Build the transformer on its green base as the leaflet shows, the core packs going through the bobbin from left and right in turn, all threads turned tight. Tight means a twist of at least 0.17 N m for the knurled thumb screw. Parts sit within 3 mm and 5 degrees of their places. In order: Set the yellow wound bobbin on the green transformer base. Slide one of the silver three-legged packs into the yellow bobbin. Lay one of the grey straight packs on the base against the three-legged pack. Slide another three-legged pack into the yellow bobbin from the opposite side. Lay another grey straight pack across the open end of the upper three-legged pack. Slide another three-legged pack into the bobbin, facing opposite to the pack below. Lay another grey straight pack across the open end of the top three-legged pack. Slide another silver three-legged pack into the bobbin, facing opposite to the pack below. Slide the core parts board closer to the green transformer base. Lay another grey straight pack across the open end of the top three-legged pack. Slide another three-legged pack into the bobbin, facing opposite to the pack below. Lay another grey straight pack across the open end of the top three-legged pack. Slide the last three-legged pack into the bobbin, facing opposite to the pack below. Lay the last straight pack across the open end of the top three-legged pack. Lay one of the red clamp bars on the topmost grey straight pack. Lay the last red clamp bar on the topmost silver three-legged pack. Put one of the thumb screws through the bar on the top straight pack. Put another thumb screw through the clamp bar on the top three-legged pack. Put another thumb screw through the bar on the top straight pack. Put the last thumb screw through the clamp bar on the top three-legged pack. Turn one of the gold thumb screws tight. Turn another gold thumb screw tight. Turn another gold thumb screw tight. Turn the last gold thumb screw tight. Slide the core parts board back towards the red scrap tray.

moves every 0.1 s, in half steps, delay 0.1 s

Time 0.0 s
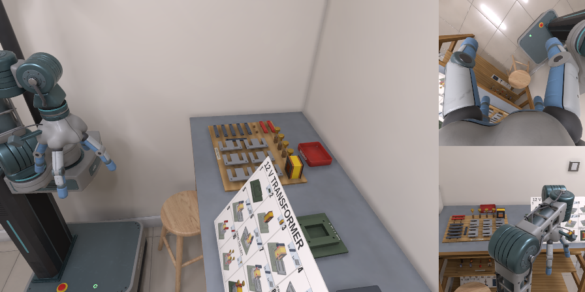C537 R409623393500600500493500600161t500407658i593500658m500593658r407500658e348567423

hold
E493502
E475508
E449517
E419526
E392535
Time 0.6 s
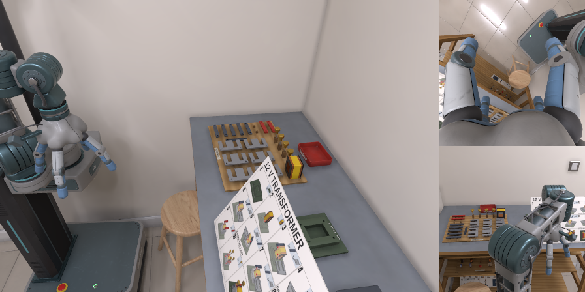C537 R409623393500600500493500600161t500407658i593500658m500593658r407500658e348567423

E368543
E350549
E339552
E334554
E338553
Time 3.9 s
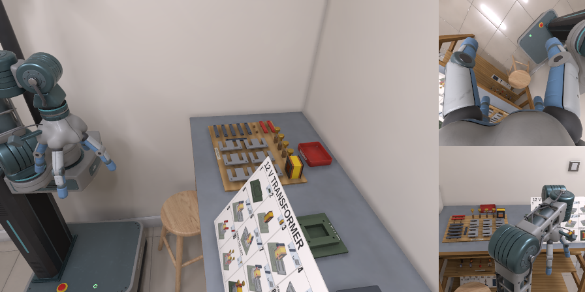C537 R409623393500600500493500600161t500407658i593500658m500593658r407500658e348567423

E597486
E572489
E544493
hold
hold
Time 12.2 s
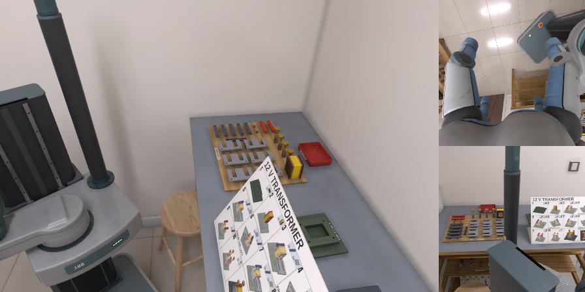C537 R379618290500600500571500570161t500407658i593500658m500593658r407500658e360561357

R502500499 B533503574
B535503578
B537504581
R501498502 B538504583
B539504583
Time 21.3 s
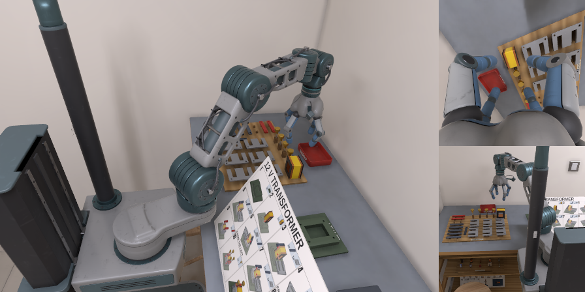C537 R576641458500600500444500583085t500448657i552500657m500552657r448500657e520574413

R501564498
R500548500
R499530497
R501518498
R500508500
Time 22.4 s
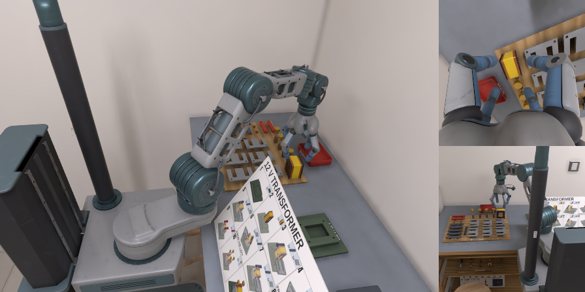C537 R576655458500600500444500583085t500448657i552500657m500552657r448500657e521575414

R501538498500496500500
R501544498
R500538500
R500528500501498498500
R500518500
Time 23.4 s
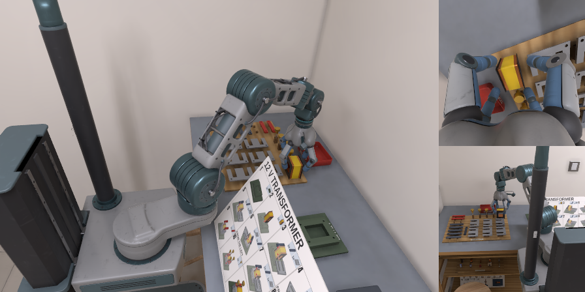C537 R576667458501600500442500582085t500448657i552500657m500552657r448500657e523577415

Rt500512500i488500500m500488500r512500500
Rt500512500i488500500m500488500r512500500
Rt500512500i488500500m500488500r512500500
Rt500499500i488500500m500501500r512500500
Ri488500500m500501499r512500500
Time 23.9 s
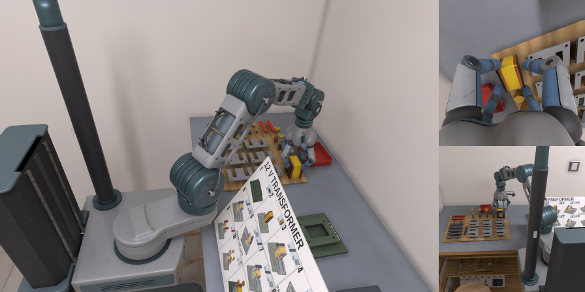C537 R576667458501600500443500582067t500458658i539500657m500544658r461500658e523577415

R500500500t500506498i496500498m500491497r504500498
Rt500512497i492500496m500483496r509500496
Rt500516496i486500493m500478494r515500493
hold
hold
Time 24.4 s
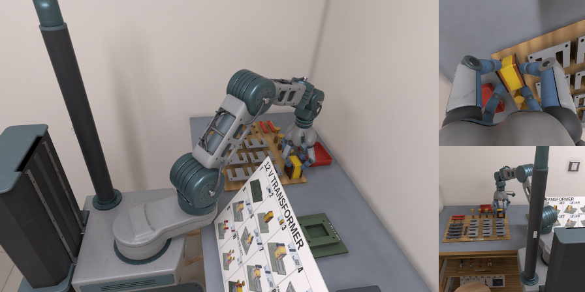C537 R576667458501600500442500582063t500460657i532500656m500541657r467500656e523577415

hold
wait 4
R500498500
R500494500
R500486500
R500470500
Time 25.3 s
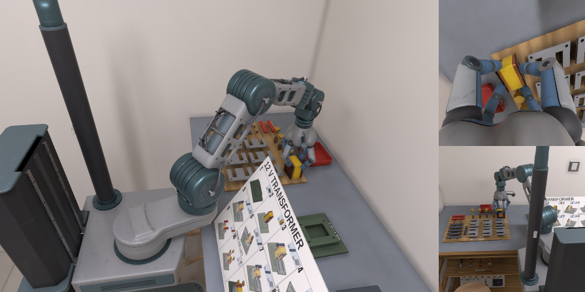C537 R576667458500600500442500582062t500460657i532500656m500541657r468500656e523577415

R499454496500502500500
R500444481500512500500
R503444463500524500500
R504452436500540500500
R506464413499552502500t500512496i489500496r511500496
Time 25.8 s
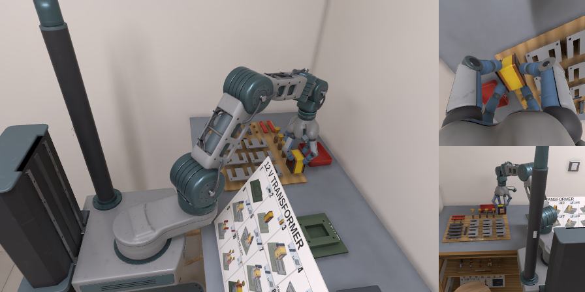C537 R576657454501600500450500586061t500461657i532500656m500541657r468500656e520574411

R506474400499560502500
R506480398500564500500
R505486396500564500500
R505490396500564500500m501480493
R506496394497566501500
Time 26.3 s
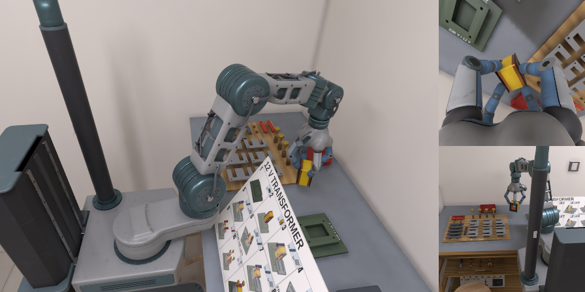C537 R578651429500600500501500600061t500461657i532500656m500541657r468500656e516567397

R505500396497566501500e486490467
R506506398500564500500
R504510404500560500500
R504514412498552499500
R505518427498544499500
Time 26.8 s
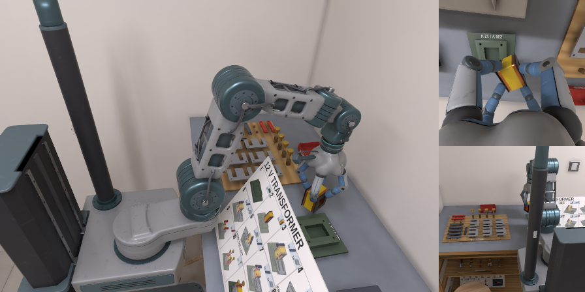C537 R580652402500600500557500582061t500461657i532500656m500541657r468500656e512565387

R502520448500532500500
R500520464500522500500
R501518479498512499500
R501512492498506499500
R501506498500502500500
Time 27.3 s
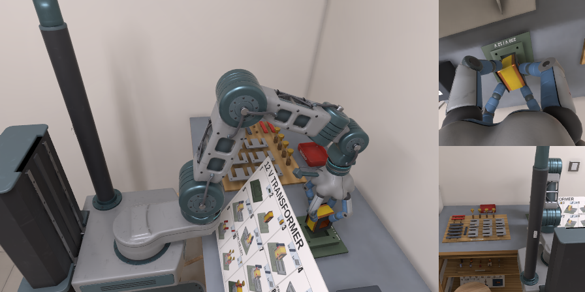C537 R580659389500600499577500563061t500461657i532500656m500541657r468500656e514565382

R498502499t500512496i490501496m501480493r511501496
Ri490501496m501480493r511501496
Ri490501496m501480493r510501496
Ri490501497m501480493r510501497
Ri490501497m501479493r510501497
Ri490501497m501479493r510501497
R500496500i490501496m501479493r510501496
Ri490501496m501479493r510502496
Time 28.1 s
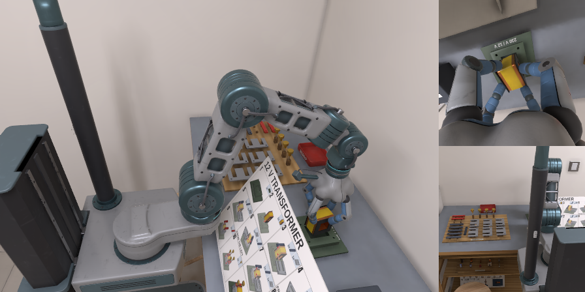C537 R580660389500600499578500563061t500461657i532500656m500541657r468500656e514565382

R501498498500506500500i490502497m501479493r510502497
R503502497500516500500i490502497m501479493r510502497
R504504495501524498500i490502497m501479493r510502497
R503506497501518498500i490502497m501479493r510502497
R501506498i490502497m501479493r510502497
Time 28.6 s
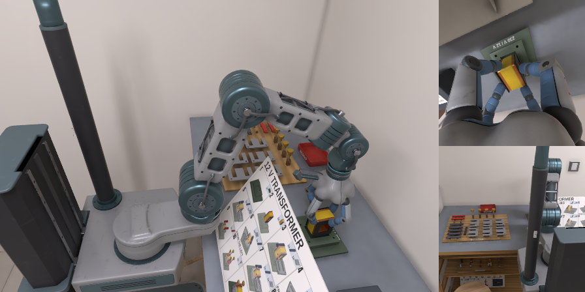C537 R581661388501600499585500553061t500461657i532500656m500541657r468500656e515565383

R501504498500502500500i490502497m501479493r510502497
R499502497i490502496m501479493r510502496
R498502499i490502496m502479493r510502496
R498504499i490502496m502479492r510502496
R500506500i491502497m502479493r510502497
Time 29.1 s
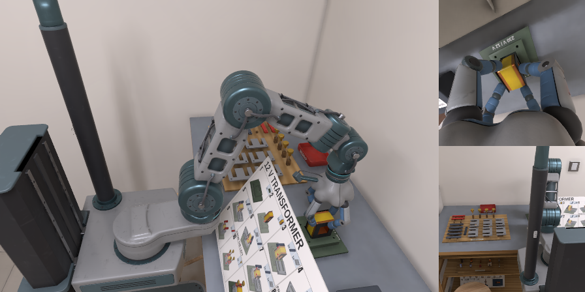C537 R581663388501600500586500552061t500461657i532500656m500541657r468500656e516566383

R500510500t500512496i491502497m502479493r510502497
R500496500i491502497m502479493r510502497
Ri491502497m502479493r510502497
Ri491502496m502479492r510502496
Ri491502496m502479492r510502496
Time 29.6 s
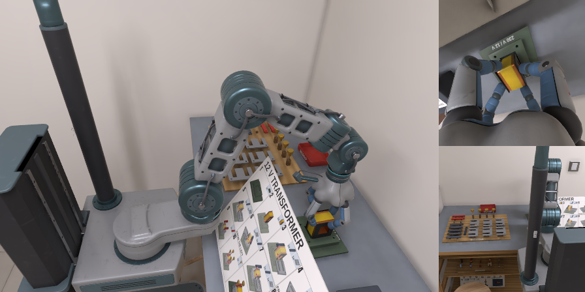C537 R581663388501600499586500552061t500461657i532500656m500541657r468500656e516566383

Ri491502496m502479492r510502496
Ri491502497m502479492r509502497
R498494499i491502497m502479492r509502497
R497490501i491502497m502479492r509502497
R497486501i490502497m502479492r509502497
R499488502501500498500i490502497m502479492r509502497
R500492500i491502497m502479492r509502497
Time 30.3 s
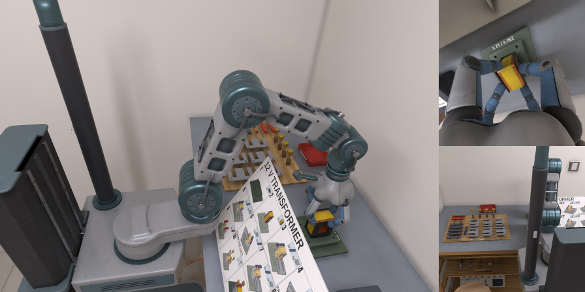C537 R581661388501600500586500552060t500461657i532500656m500541657r468500656e515566383

Ri491502497m502479493r509502497
Ri491502497m502479493r509502497
Ri491502497m502479493r509502497
Ri491502497m502479492r509502497
Ri491502497m502479492r509502497
R500496500500502500500i491502497m502479492r509502497
R500498500499504502500i491503497m502479492r509502497
R498500499i491503497m502479492r509502497
R498504499i491503497m502479492r509502497
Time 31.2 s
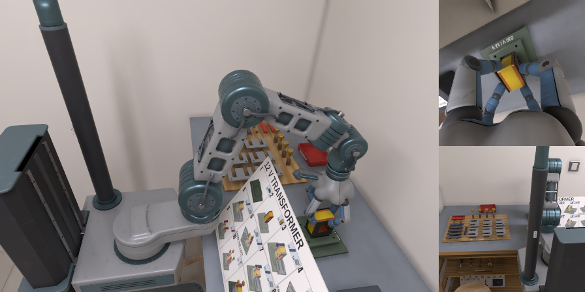C537 R581661388501600500586500551060t500461657i532500656m500541657r468500656e515566383

R500504500i491503497m502479492r509502497
R500502500i491503497m502479492r509502497
R500502500i491503497m502479492r509502497
R498506499i491503497m502478492r509502497
R500508500i491503497m502479493r509502497
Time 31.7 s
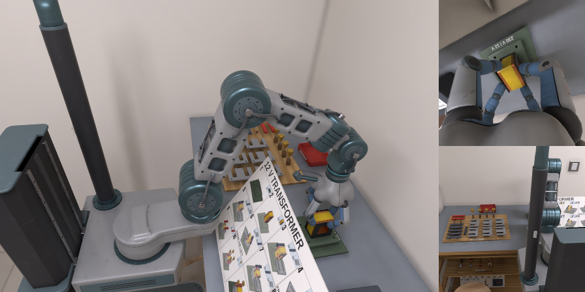C537 R581663388500600499586500550060t500461657i532500656m500540657r468500656e516566383

R500496500i490503497m502479493r509502497
Ri490503497m502479493r508502497
Ri490503497m502479493r508502497
Ri490503496m502479492r508502497
Ri490503496m502479492r508502497
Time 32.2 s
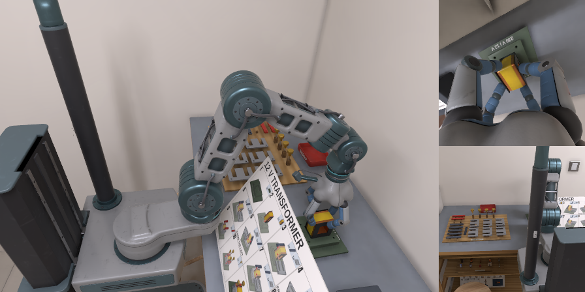C537 R581663388501600499586500550060t500461657i532500656m500540656r468500656e516566383

Ri491503496m502479492r508502497
Ri491503497m502479493r508502497
R501492498i491503497m502479493r509502497
R501486498i491503497m502479493r508502497
R501486498501500498500i491503497m502479493r508502497
R498490499i491503497m502479493r508502497
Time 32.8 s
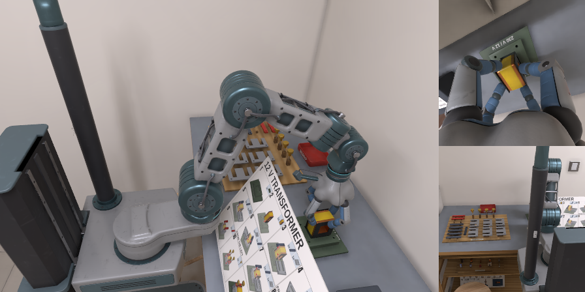C537 R581662388501600499586500550060t500461657i532500656m500540656r468500656e516566383

Ri491503497m502479493r508502497
R500494500i490503497m502479493r508502497
Ri490503497m502479493r508502497
Ri491503497m502479493r508502498
Ri491503497m502479493r509502498
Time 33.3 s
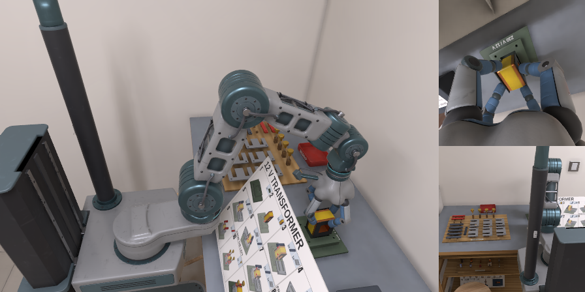C537 R581661388501600500586499550060t500461657i531500656m500540656r468500656e515565382

R501498498500502500500i491503497m502479493r509502498
R501498496499506502500i491503497m502479493r509502497
R501500496t500513496i491503497m502479493r509502497
R501502498i491503497m502479493r509502497
R500504500i491503497m502479493r509502497
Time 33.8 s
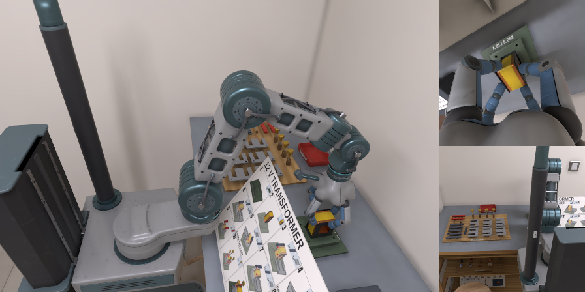C537 R581662387500600499588500548060t500461657i532500656m500540656r468500657e516566382

R500504500i491503497m502479493r509502497
R498504499i491503497m502479493r509502497
R498504499i491503497m502479493r509502497
R498506499i491503497m502479493r509502497
R500496500i490503497m502479493r508502497
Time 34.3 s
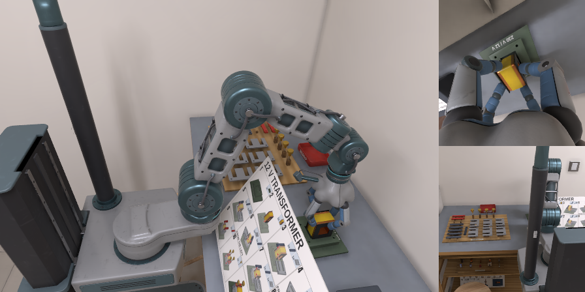C537 R581663387500600499588500548060t500461656i531500656m500540657r468500657e516566383

Ri490503496m502479493r508502497
Ri490503496m502479492r508502496
Ri490503496m502479492r508502497
Ri491503496m502479492r509502497
Ri491503496m502479492r509502497
Ri491503497m502479493r509502497
R498492499i491503497m502479493r509502497
R498488499500502500500i491503497m502479493r509502497
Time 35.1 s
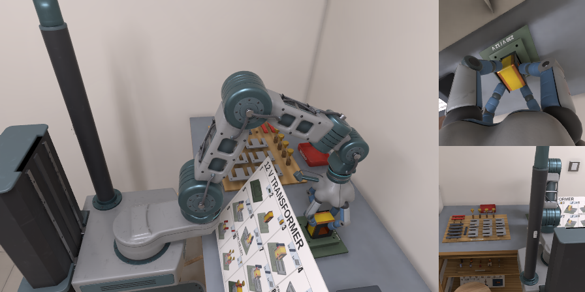C537 R581663387500600499588500548060t500461656i531500656m500540656r468500656e516566382

R500486500i490503496m502479492r508502497
R500490500i490503496m502479492r508502497
Ri490503497m502479493r509502497
Ri491503497m502479493r509502497
Ri491503497m502479493r509502497
Ri490503496m502479492r508502497
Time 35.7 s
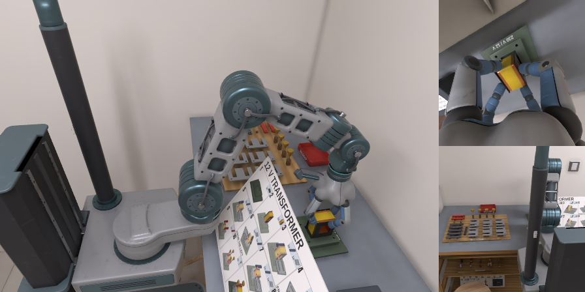C537 R581661387500600499588500547060t500461656i531500656m500540656r468500656e516566382

Ri490503496m502479492r508502497
R499496502i490503496m502479492r508502497
R499498502499502502500i491503497m502479493r509502497
R499500502i491503497m502479493r509502497
R499502502i491503497m502479493r509502497
R499504502i491503497m502479493r508502497
R498504499i490503496m502479492r508502497
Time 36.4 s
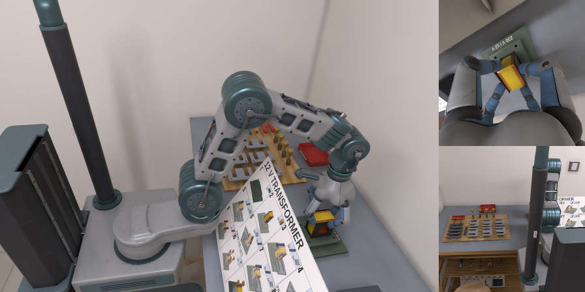C537 R581662388499600499589501546060t500461656i531500656m500540656r468500656e517566383

R500502500i490503496m502479492r508502497
R500502500i490503496m502479492r508502497
R500506500i491503497m502480493r508502497
R500496500i491503497m502480493r508502497
R500496500i491503497m502480493r508502497
Ri491503497m502479493r508502497
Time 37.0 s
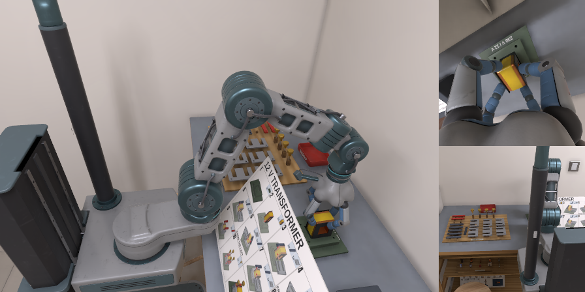C537 R581663388499600499589501546060t500461656i531500656m500540656r468500656e517566383

Ri491503496m502479493r508502497
Ri491503496m502480493r508502497
Ri491503496m502480493r508502497
Ri491503497m502480493r508502497
R498494499i491503497m502479493r508502497
R498490499i491503497m502479493r508502497
R500488500501500503500i490503497m502479493r508502497
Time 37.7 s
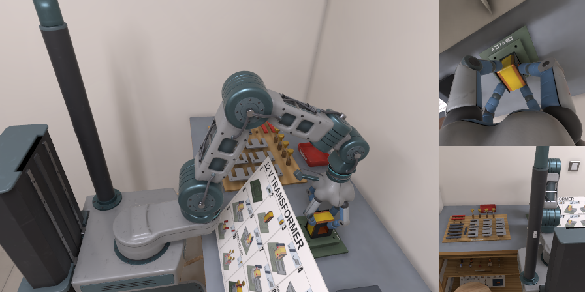C537 R581663388499600499589501546060t500461656i531500656m500540656r468500656e517566383

R500488500i490503497m502479493r508502497
Ri490503497m502479493r508502497
Ri491503496m502479492r508502497
Ri491503496m502479492r508502497
Ri491503496m502479492r508502497
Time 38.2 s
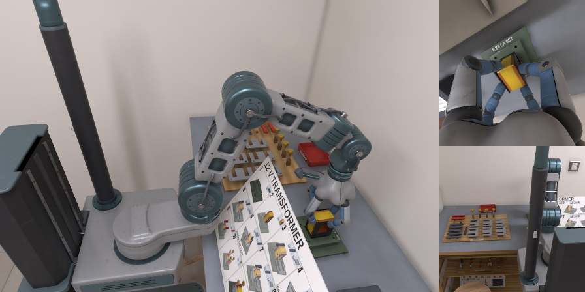C537 R581661388498600500589502546060t500461656i531500656m500540656r468500656e517566383

Ri491503497m502479493r508502497
Ri491503497m502479493r508502497
R501498498i491503497m502479493r508502497
R503500499500502500500i490503497m502479493r508502497
R503502499i490503497m502479493r508502497
R500504500i490503497m502479493r508502497
R498504499i490503496m502479492r508502497
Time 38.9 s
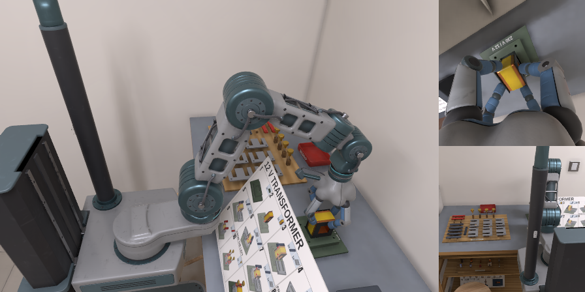C537 R582662388498600500589502546060t500461656i531500656m500540656r468500656e517566383

R498502499i490503496m502479492r508502497
R500504500i490503496m502479492r508502497
R500508500i491503496m502480493r508502497
R500496500i491503496m502480493r508502497
Ri491503496m502480493r508502497
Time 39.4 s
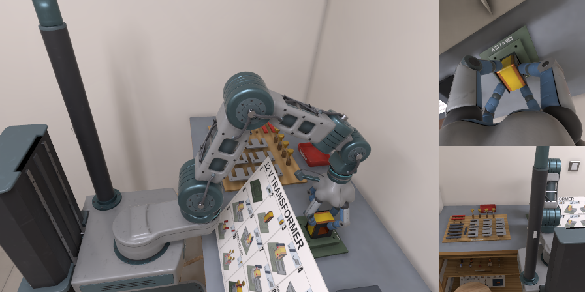C537 R581663387498600500589502546060t500461656i531500656m500540656r468500656e518566383

Ri491503497m502480493r508502498
Ri491503497m502480493r508502498
Ri491503497m502480493r508502497
Ri491503497m502480493r508502497
Ri491503497m502480493r508502497
R501492498i490503497m502480493r508502497
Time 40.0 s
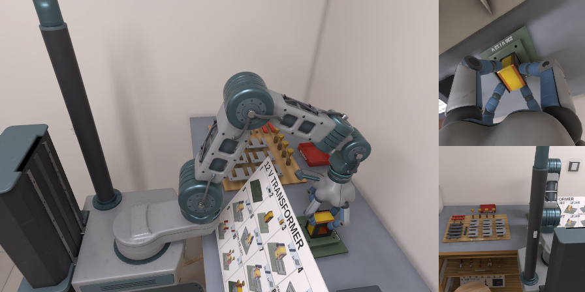C537 R581663388498600499589502546060t500461656i531500656m500540656r468500656e518566383

R501488498i490503497m502480493r508502497
R501488498i491503497m502479493r508502497
R500490500i491503496m502480493r508502497
Ri491503496m502479493r508502497
Ri491503496m502479493r508502497
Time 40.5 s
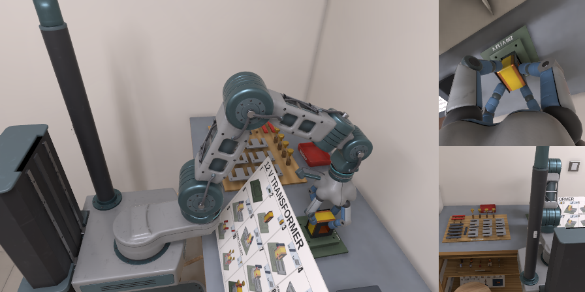C537 R582661387498600500589502546060t500461656i531500656m500540656r468500656e517566382

Ri491503497m502479493r508502497
Ri491503497m502479493r508502497
Ri491503497m502479493r508502497
Ri491503497m502479493r508502497
R498498499499500502500i491503497m502479493r508502497
R496502499i491503497m502479493r508502497
R497504501i491503497m502479493r508502497
R497504501i490503497m502479493r508502497
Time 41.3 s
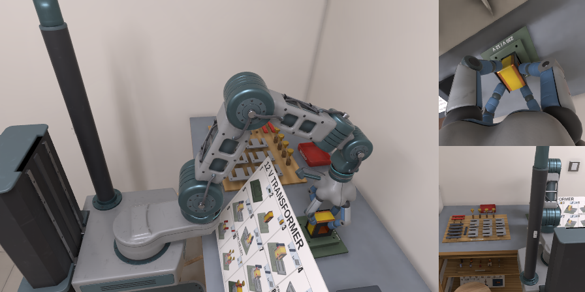C537 R581662387497600499589503546060t500461656i531500656m500540656r468500656e518566382

R500502500i490503497m502479493r508502497
R500502500i491503497m502479493r508502497
R500504500i490503496m502479493r508502497
R500508500i490503496m502479492r508502497
R501496498i490503496m502479493r508502498
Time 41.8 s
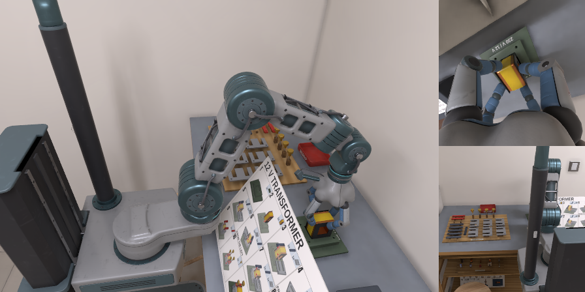C537 R581663388497600499589503546060t500461656i531500656m500540656r468500656e518567383

Ri490503496m502479493r507502498
Ri490503496m502480493r507502498
Ri490503496m502479493r508502497
Ri490503496m502479493r508502497
Ri490503496m502479493r508502497
R500496500i490503496m502479493r508502497
R500492500i490503496m502479493r508502497
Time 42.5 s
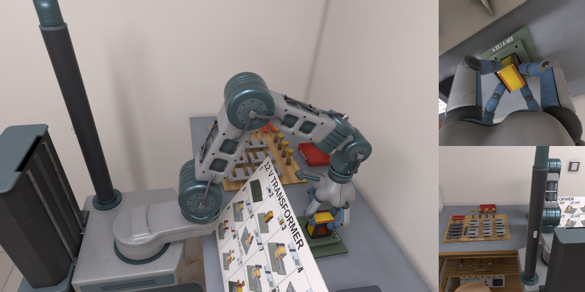C537 R581663387497600499589503546060t500461656i531500656m500540656r468500656e518567383

R500488500i490503496m502479493r508502498
R497488501i490503496m502479493r508502498
R497492501i490503496m502479493r508502497
R500494500i490503496m502479493r508502497
Ri490503496m502479493r508502497
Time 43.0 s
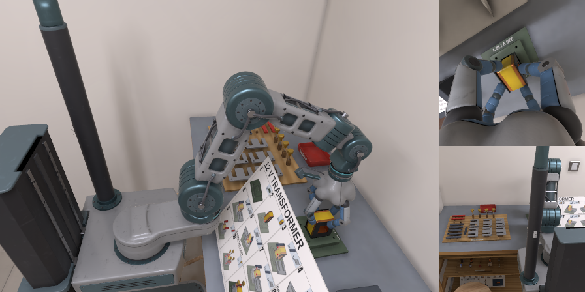C537 R581662388497600499589503546060t500461656i531500656m500540656r468500656e517566383

Ri490503496m502479493r508502497
Ri490503496m502479493r508502497
Rt500512496i490503496m502479493r508502497
R497498501501498498500i490503496m502479493r508502497
R497498503499498496500i490503496m502479493r508502497
R497498503i490503496m502479493r508502497
R497498503i490503496m502479492r508502497
